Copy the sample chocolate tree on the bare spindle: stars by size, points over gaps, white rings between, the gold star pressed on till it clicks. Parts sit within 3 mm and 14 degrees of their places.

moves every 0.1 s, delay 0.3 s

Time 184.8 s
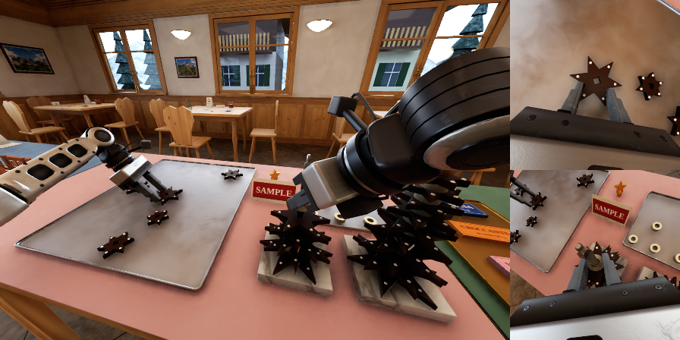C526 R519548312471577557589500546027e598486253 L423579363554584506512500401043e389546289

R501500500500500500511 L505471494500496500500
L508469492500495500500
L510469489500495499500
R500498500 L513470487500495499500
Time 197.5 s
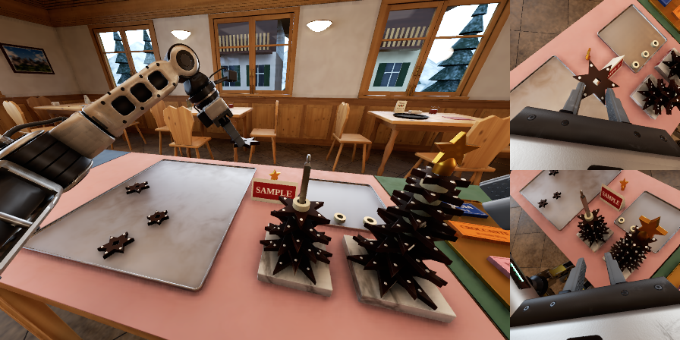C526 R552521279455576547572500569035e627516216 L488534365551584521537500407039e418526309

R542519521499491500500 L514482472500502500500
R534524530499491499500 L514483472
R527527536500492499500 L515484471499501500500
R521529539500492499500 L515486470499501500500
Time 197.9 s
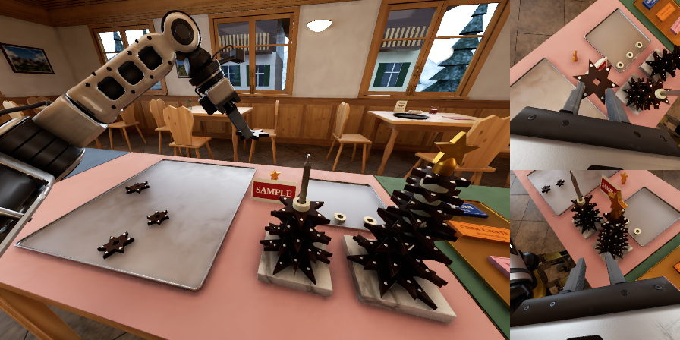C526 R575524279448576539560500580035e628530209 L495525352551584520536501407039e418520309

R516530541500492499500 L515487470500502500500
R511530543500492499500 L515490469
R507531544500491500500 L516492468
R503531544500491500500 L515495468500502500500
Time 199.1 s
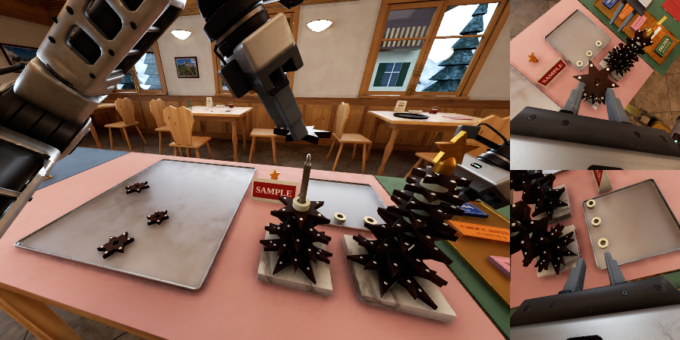C526 R586560327437576516525501597035e622521247 L514516314552584517531500405039e426510308

R498503501
L500500500
R500500500
hold
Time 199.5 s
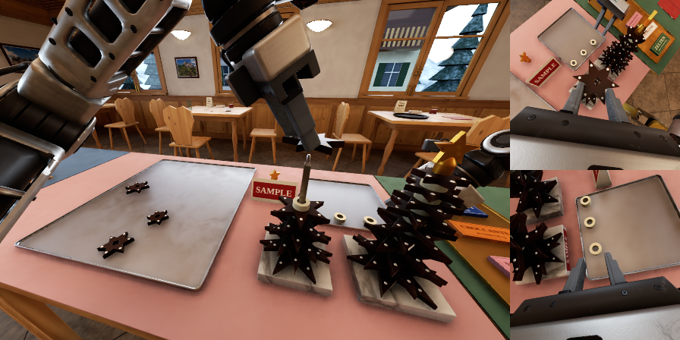C526 R582568333437577513521500598035e620523254 L516517310552584516530500405039e428510309

hold
R495506502 L499506500500499500500
R488512503 L498511500
R483519504 L498514500500499500500
R481521504 L500514500
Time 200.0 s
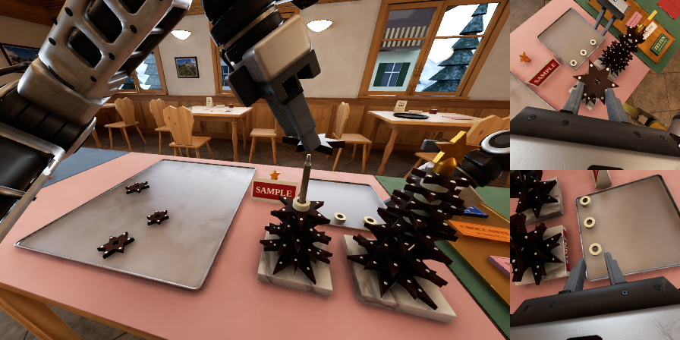C526 R582568333437577514522500598035e619524254 L516517310552584516530500405039e427511309

R485518503 L501514500
R490511502e498501504 L500516500
R495505501e498497503 L499522500
R498502501500500500465e499498501 L499529500
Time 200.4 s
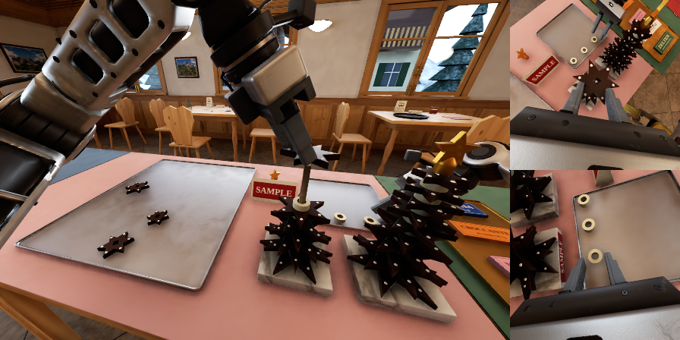C526 R574576335437577513521501598035e618526257 L516524310552584517531500405039e426514309

L500531500
L500528500
L500521500
R500499500 L500513500
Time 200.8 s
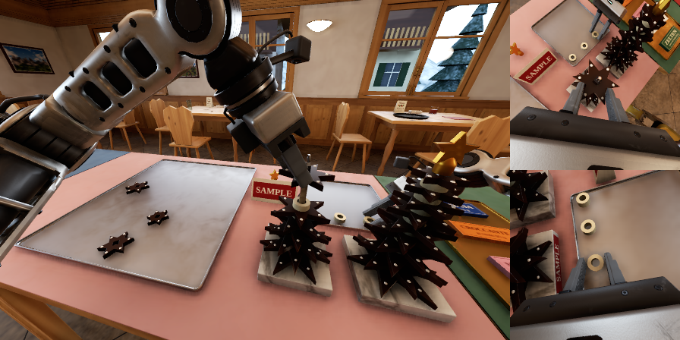C526 R572579335437577513522500598027e618526257 L516535310552584517531500405039e423520310

R500496500 L500506500
R499491501 L500502500500500500518
R497484502500501500500
R495478504500502500500
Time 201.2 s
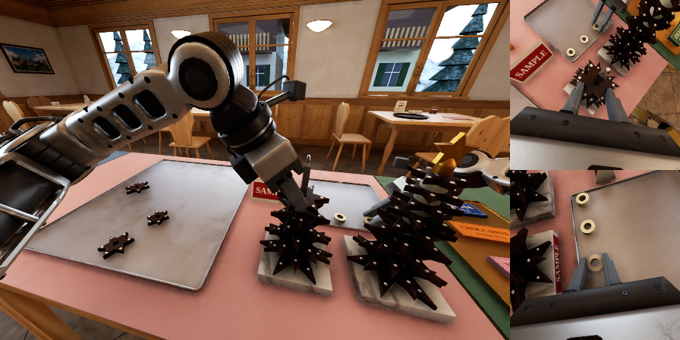C526 R572578335437577513522501598026e618526257 L516543310551584517531500405039e422524311

R492472506500504500500
R489469508500506500500 L499499500
R487467508500506500500e494482502 L494494499
R487467508500506500500 L486488500500499500500
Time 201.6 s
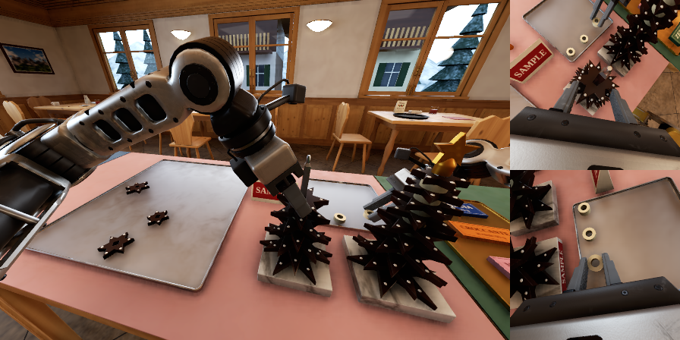C526 R571572336437577514523501597026e617524257 L516543310552584517531500405057e422524311

R486467507501506500500 L472487505500494500500
R486467506501506500500 L459488511500489500495
R485467505500506500500 L452492516500486500500e459500479
R485468504500506500500 L450498519500484500500
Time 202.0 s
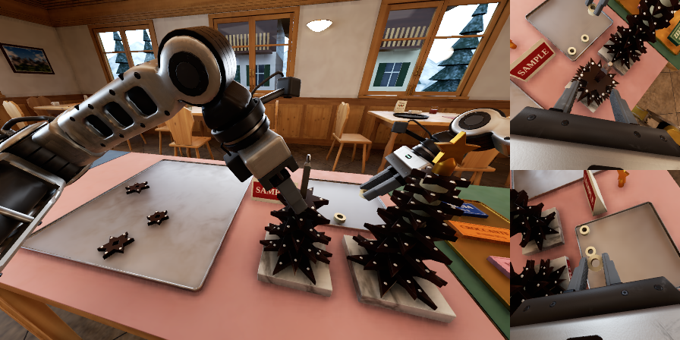C526 R565556340439577521533500594026e615515258 L511539310551584518533500405057e416523308

R485468503500506500500e490480501 L450503521500483500500
R484468502500506500500 L449505522500483500500
R483468500500506500500 L449506522500483501500
R483469498500506500500 L451507522500483501500
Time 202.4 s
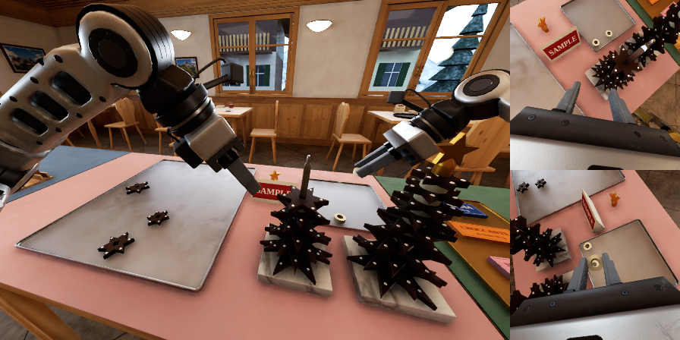C526 R559544342441577526540500591026e612510259 L493537316547584528550500413052e403524301

R482470496500506500500 L451509523500483500500
R481471493500506500500e491481494 L450510523500483500500
R480473489500506500500e492480491 L451511523500483500500
R480475486500506500500e493482490 L452512523500483501500
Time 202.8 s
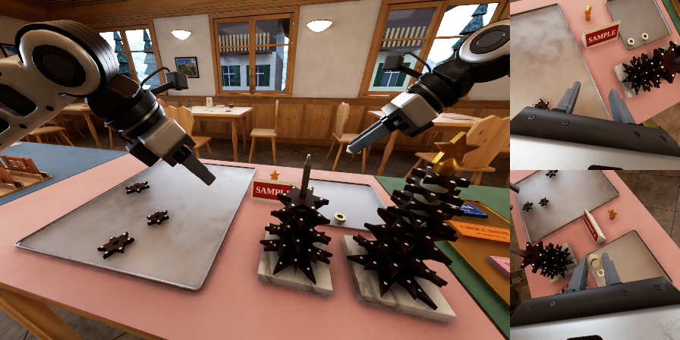C526 R552529342444577531549500587026e608502259 L471539325538584539571500429052e389529288

R480480483500506500500e495484488 L452512524500483501500
R479484479500506500500e496485486 L452513524500483500500
R479488475500506500500e498486484 L452514524500483500500
R478493474500506500500e499487483 L452514524500483500500
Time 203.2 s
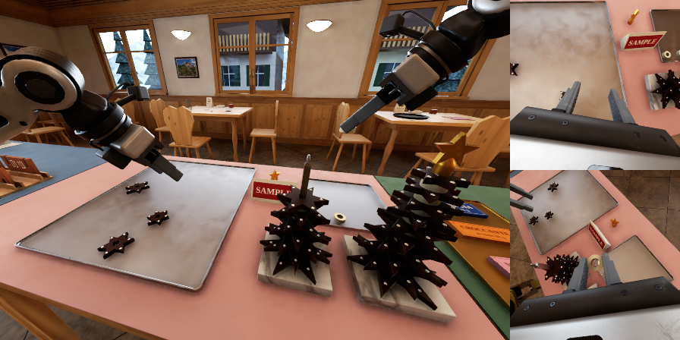C526 R542516336448577537558500581026e604492254 L446545337526584548588500453052e379533273

R479499473500506501500e498488483 L453515524500483500500
R479503473500505500500e498490484 L454517525500483500500
R479506476500505500500e498494491 L455519525501483501500
R478508479499505500500e497495495 L457521525501483501500
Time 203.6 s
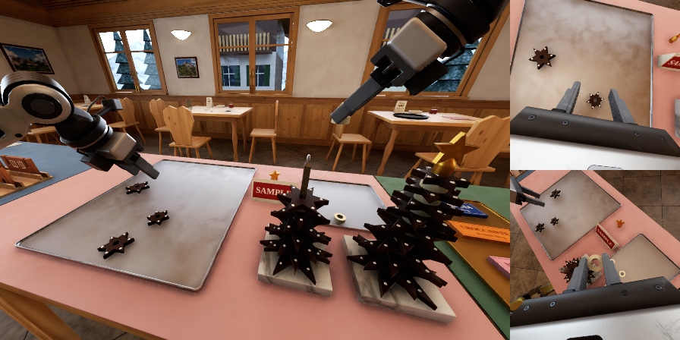C526 R534512327451577542565500576026e603488248 L427550346515584552596500474052e376534267

R480509483499505500500e495494496 L463522525500484500500
R483507487500504500500e493492496 L471521523500486500500
R488506492 L482518517501491500500
R493504495 L492513511501496500500
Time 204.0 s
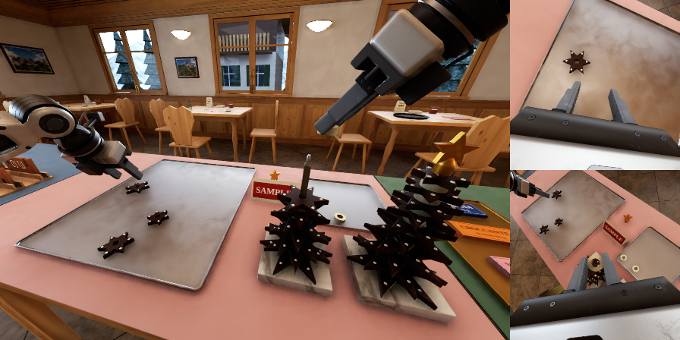C526 R523514315455577546572500570026e601483243 L405560358499584554600500502052e376535267

R496502498 L498507506
L500502502
hold
hold
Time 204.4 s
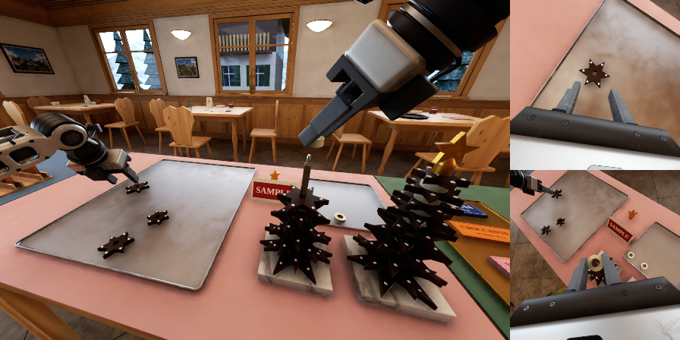C526 R519517312457577547574500568026e600481242 L398567364493584554599500514052e377536269

hold
R500506500 L500507504
R500511501 L499514508500499500500
R500513501 L498521511
R500513500 L498524513
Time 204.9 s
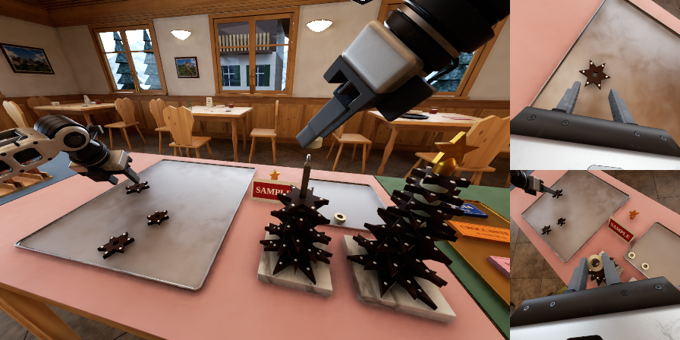C526 R519517312456577547573500568026e600481242 L398567365493584554599500514052e377536269

R500513500 L498519511
R500515500e500500500 L499512507
R500520499 L499506503
R500525499 L500502501500500500460
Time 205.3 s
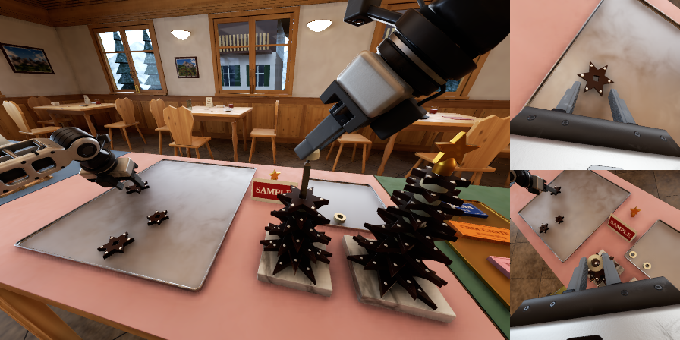C526 R519523312457577547573500568026e601483244 L397577370492584554599500514052e378538273

R500527500 L500500500500500500460
R500526500e499500503 L500499500500500500460
R500519500 L500500500500500500490
R500511500 L501498500500500500490
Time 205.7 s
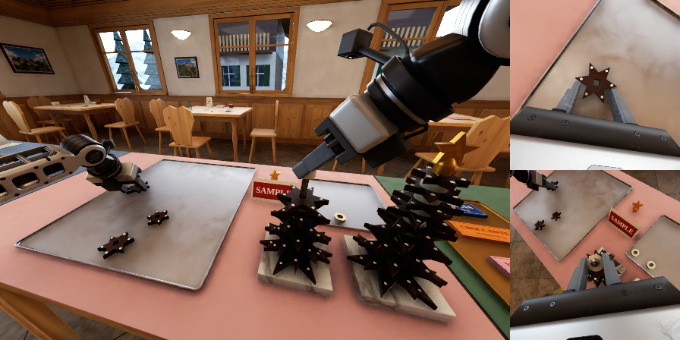C526 R519532312456577547573500568026e601484245 L397579371492584554599500514037e379539273

R500506500 L502491499500501500490
R500502500500500500514 L504483498500502500500
R500500500500500500512 L511474495500507500500
L519466492500514500500
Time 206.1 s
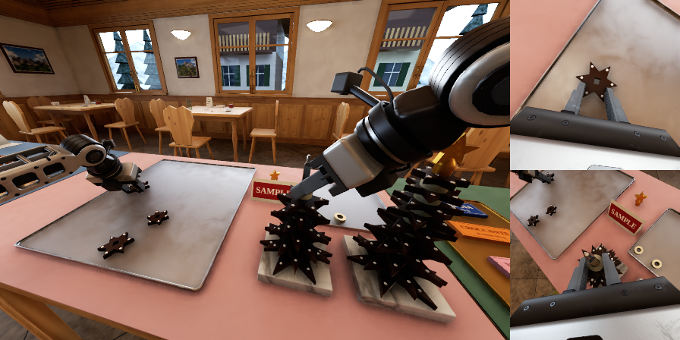C526 R519540312457577547573500568026e600483246 L397578371492584554599500514037e379538273

L525463489500517500500
R501499499 L529465487500518500500
R503493497 L532467486500518500500
R506485494 L534469485500518500500e503493504
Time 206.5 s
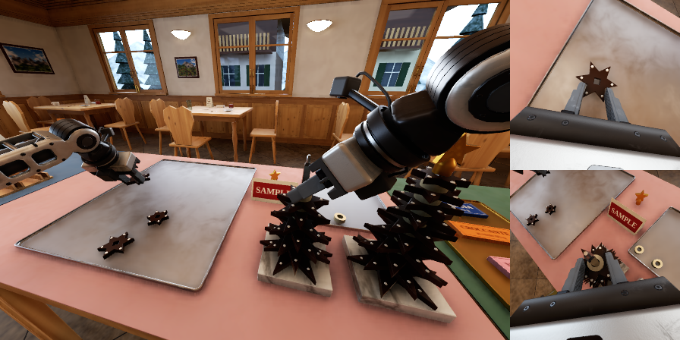C526 R518540312457577547573500568038e600483246 L402568369498584554600500503037e378537273

R510474493500497500500 L536471483500518500500
R512464494500494500497 L536472482500518500500
R513458498500491500500e511511494 L537474482499518500500
R511454502500489500500e505507499 L538475482499518500500e508493513
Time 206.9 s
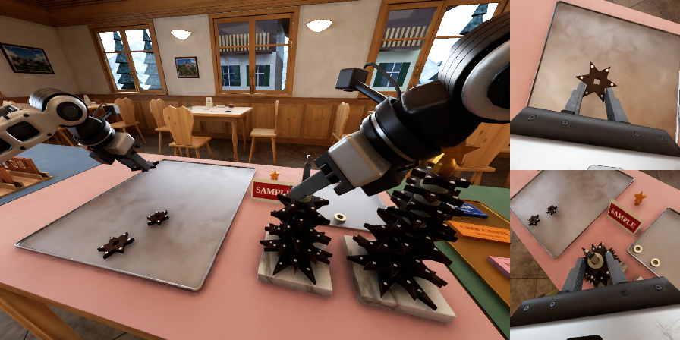C526 R520536310456577547573500568038e604485243 L417552362515584553596500472037e379534275

R511454508500489500500e499504507 L538476482500518500500e508491513
R512457515500489500500e494501513 L538477481500518500500e510492514
R514465524500489500500 L539479480500518500500e511492515
R516476530500490500500 L540479480500518499500
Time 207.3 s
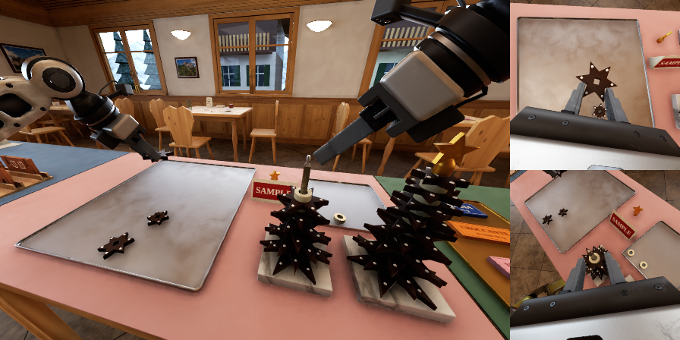C526 R525519309451577541564500577035e607488241 L432541355527584547587501450037e382532279

R518496534500490500500 L541480480499518499500
R518516534500489500500 L540482480499518500500
R516532530500489500500e501519522 L541483480500518500500
R514539524500490500500e503520518 L541484479500518500500
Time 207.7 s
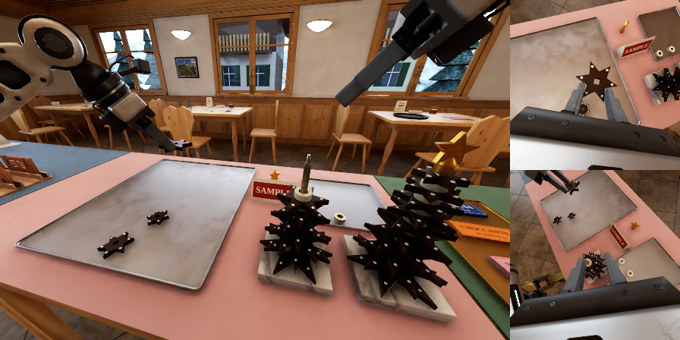C526 R531503319445577533551500586035e604488249 L449531346539584539570501428037e386528285

R512542519501490500500e505522516 L541485478500518500500
R511544515501490500500e505523514 L541486478500518500500
R510545513500490500500e504523513 L541488478500518499500
R510546511500489500500e503524514 L542489478500518499500
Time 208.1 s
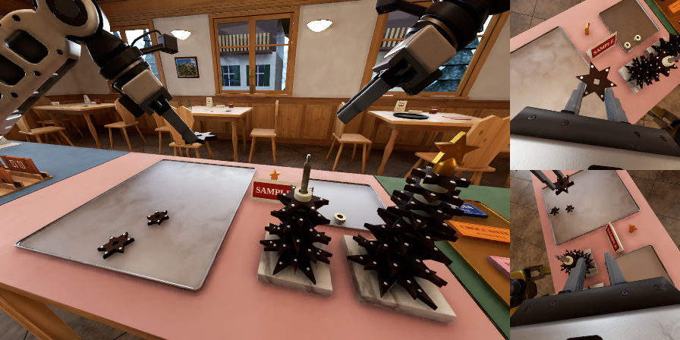C526 R539517333440577521534501594035e604499261 L470523336548584524544500410037e397523296

R509547509500489500500e502524513 L542491478500518500500
R508547508500490500500e500524513 L542493477500518500500
R507547507500490500500e498524513 L542495477500518499500
R506547506500490500500e496523514 L541497478500518499500
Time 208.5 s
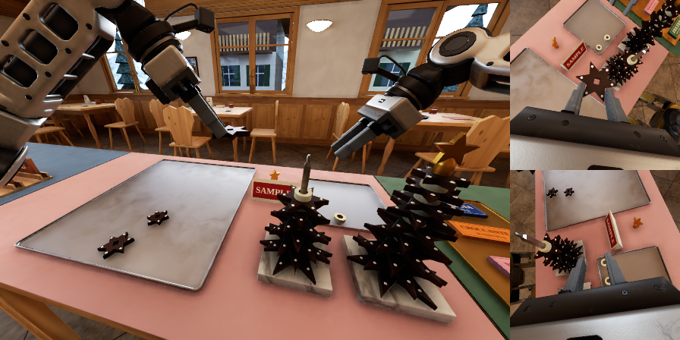C526 R544537338437577511518500598035e605510267 L488518327553584510518500402037e410518304

R505543505500490500500e495521512 L538500479500517500500
R503536503500492499500 L533503481500514500500
R501525502500495499500 L524504487499509500500
R499515501 L515504492500505500500
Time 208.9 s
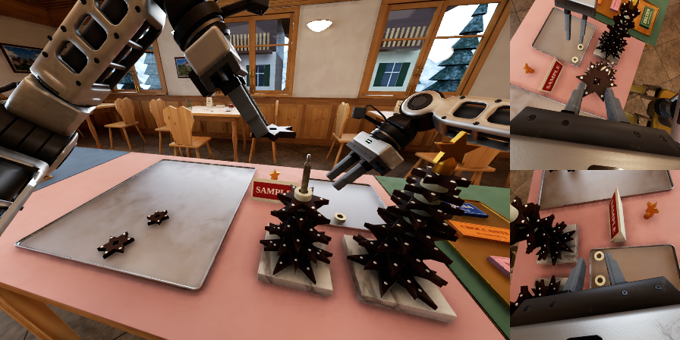C526 R546558341435576501502501600035e603520273 L507516317554584495490500400037e424515309

R499507500 L508502496
R499503500 L503501498500500499500
L500500500
hold
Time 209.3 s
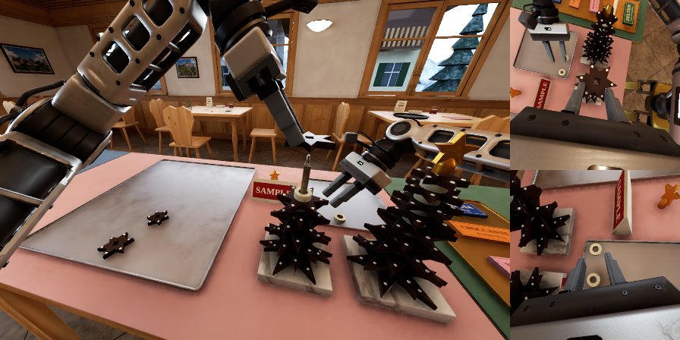C526 R547568342436577496495501600035e602524275 L516517312552584488478500402037e431515311

hold
hold
R495504500500498500497 L498505500500499500500
R490510500500496500500 L496511501
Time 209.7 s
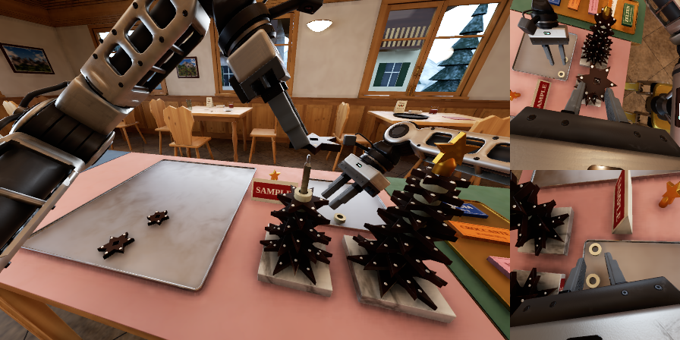C526 R547568342436577497495501600035e603524275 L516517312553584488478500402037e431516311

R486515500500495500500 L497514501500499500500
R485515500500495500500 L499515500
R488512500500496500500 L500516500
R493508500 L500518501e493508500
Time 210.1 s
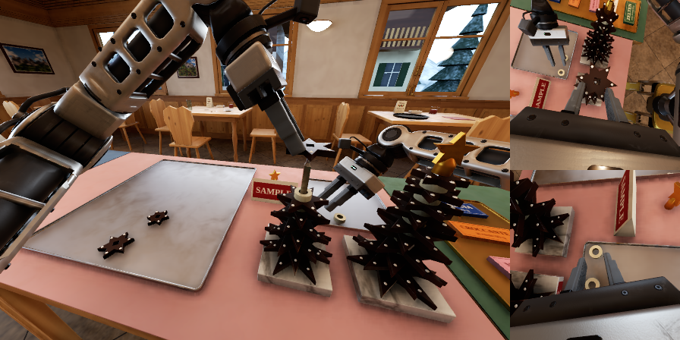C526 R543572342436577493490501600032e600526277 L515521312553584489479500402037e429518311

R495506500 L500524500
R495505499 L499529500
R495505500 L499524500
R497504500e499498500 L499515500
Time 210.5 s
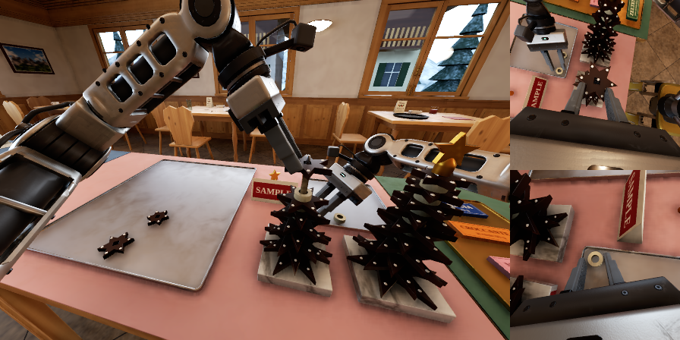C526 R539576342437577491487501599032e598528279 L516528312554584489480500402037e427521312

R498502500 L499507500
L499503500
hold
R500501500
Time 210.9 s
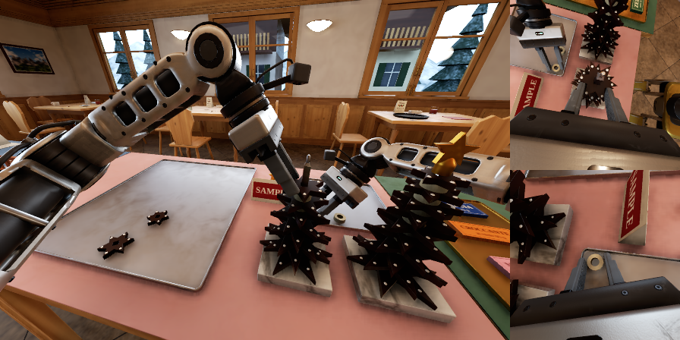C526 R537578342437577491487501599032e598529280 L515537312554584489480500402037e424527312

R500501500500500500468 L499500501500500501518
R500500500
hold
hold
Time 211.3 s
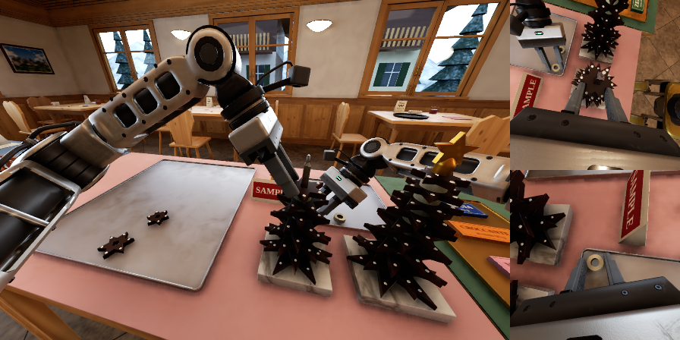C526 R537578342437577491487501599028e597529280 L515538312553584489480500402044e424527312

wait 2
R500499500 L499499500
R500492500 L494495501
R499483500500501500500 L485491503500499500500
R499471500500505500500 L471491505500494500500
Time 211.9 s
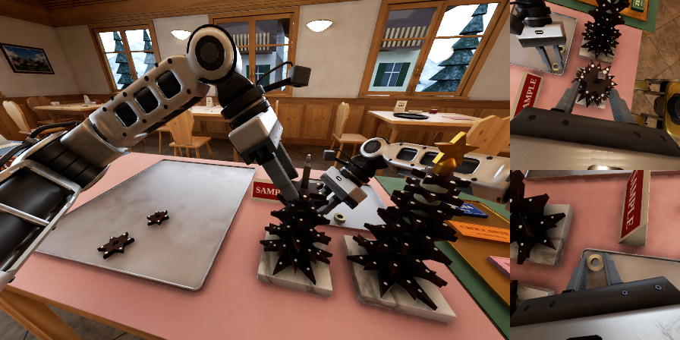C526 R537578342437577491487501599028e597528280 L515538312553584489480500402055e424527312

R499461500500510500500e508478489 L458493507500489500494
R499455500500513500500e509473485 L450499507500485500500
R498453499500514500500e507473486 L448504506500483500500
R498453498500514500500e506475486 L448508504500483500500
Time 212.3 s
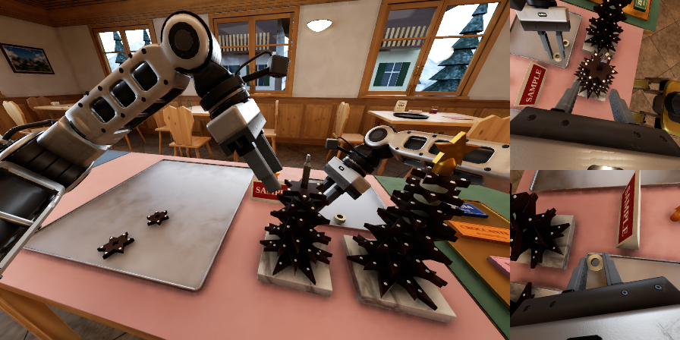C526 R537566342436577497495500600028e599522277 L503534314554584494488500401049e414527308

R497453498500514500500e504475485 L448510502500483500500
R497453497500514500500e501474486 L448513501499483500500
R496453495500514501500e500474485 L448514500499483501500
R495453494500514501500e498474485 L449515498500483501500
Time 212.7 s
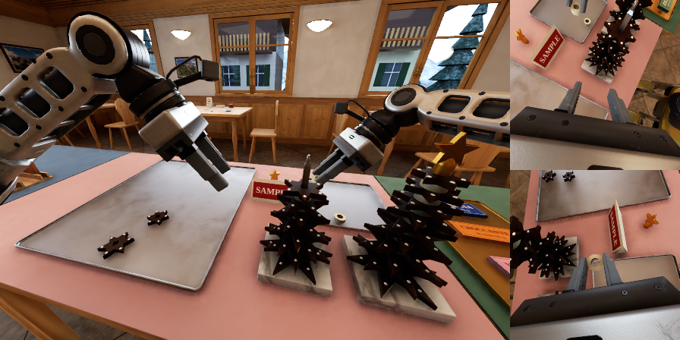C526 R536545341437577511517500599028e602511271 L480537316554584509515501401049e393531293

R495453492500514500500e496474485 L449515496500482500500
R493455489500514500500e494474484 L449517495500482500500
R491458486500514500500e494474482 L449518494500483501500
R487466479500514500500 L450519493500483501500
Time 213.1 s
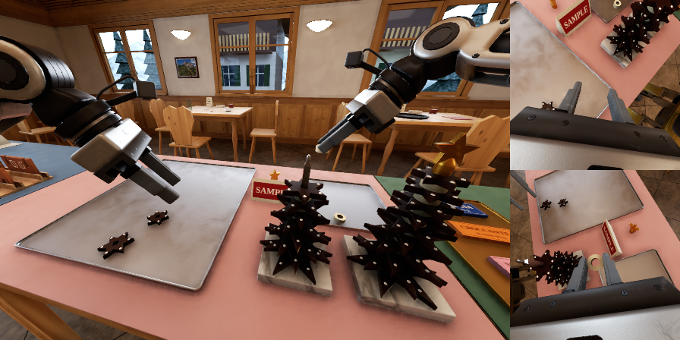C526 R534527339440576522535500594028e602502266 L460543315551584521537500407049e380533276

R482476471500514500500 L450520492500483500500e496498434
R480494466500514500500 L451521491500482500500e502501438
R480509466500514500500 L453523491500482500500
R482516469500512500500 L458525492500484501500
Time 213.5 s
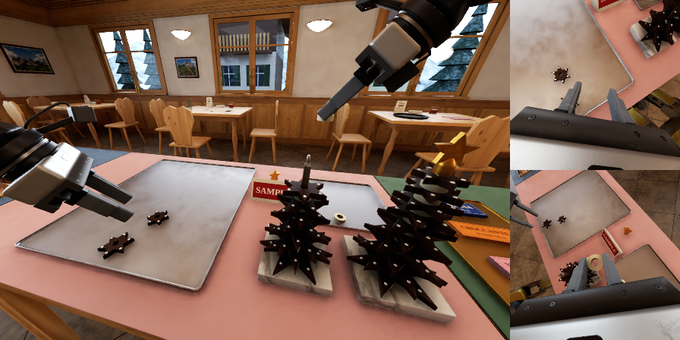C526 R529510331446577535555500584028e600491258 L438551312543584533561500420049e372532246

R485517473499510500500 L466526494500486501500
R489512480499507500500 L480522498499491500500
R493507487e500498496 L492516501499496500500
R496504494500501500500e502501501 L497509502500498501500
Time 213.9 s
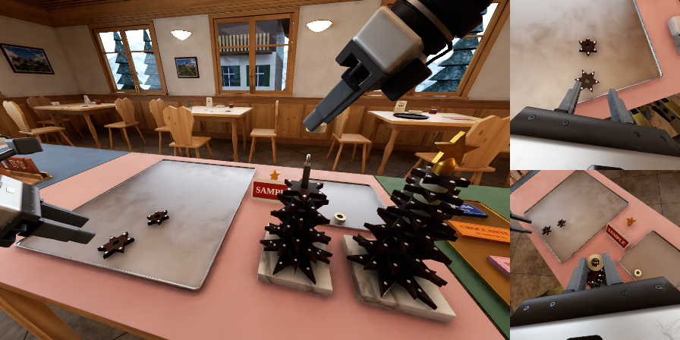C526 R521514317454577545570499572028e600483246 L418561308534584543579500438049e374532221

hold
hold
hold
hold
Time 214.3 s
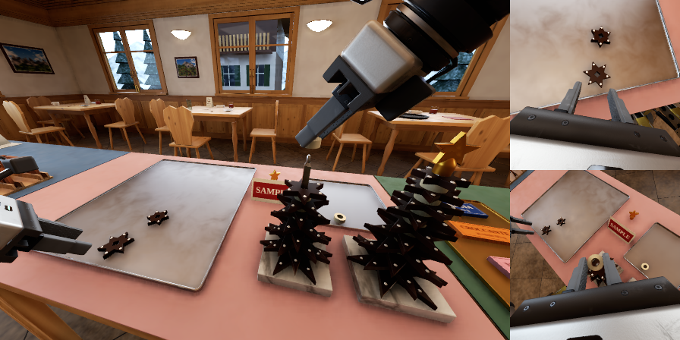C526 R518517312457577547573500568028e600482243 L415568308530584545583501444049e376531215

R500505500 L503507503
R500511499 L506514506
R501514500 L508521509e496501511
R501515500 L509523510500499500500e496501515
R500515500 L507519509
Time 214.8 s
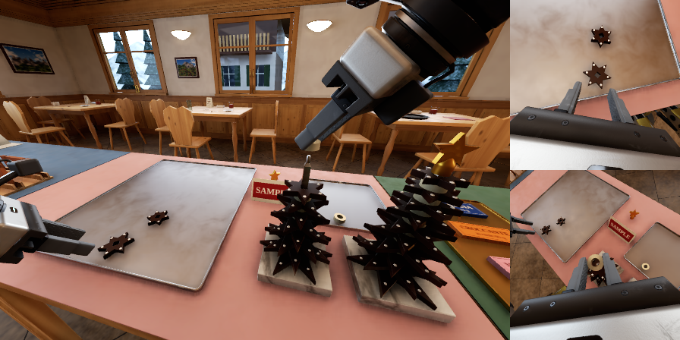C526 R518519312456577547573500568028e601482243 L416571309530584545582501443049e376531217

R500516500 L505512505
R500520499 L502505503
R500523499e500501501 L501502501500500500460
R500519500 L500500500500500500460
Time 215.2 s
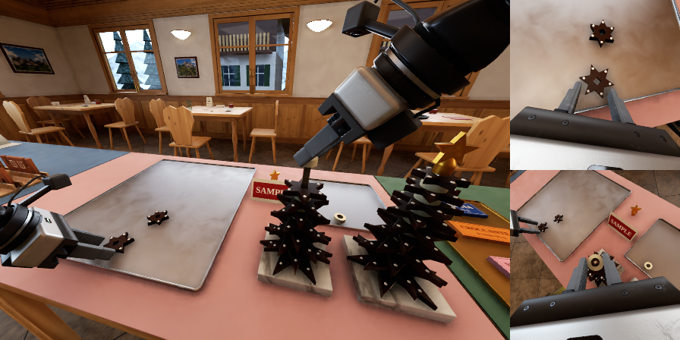C526 R518526312457577547573500568028e601484244 L419579313530584545583500444049e374531222

R500512500 L499500500500500500467
R500507500
R500503500500500500515 L500499500
R500501500500500500510 L501494500
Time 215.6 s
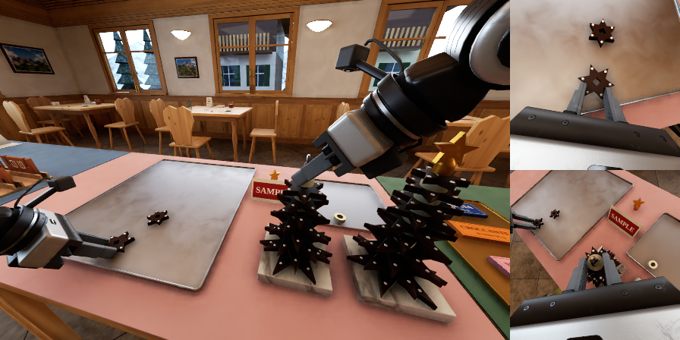C526 R518533312457577547573500568028e602484245 L419579313530584545583500444032e374531222

R500500500 L503486500
L508476499500503500500
R501498500 L515468499500505500500
R504492496 L521465499500506500500
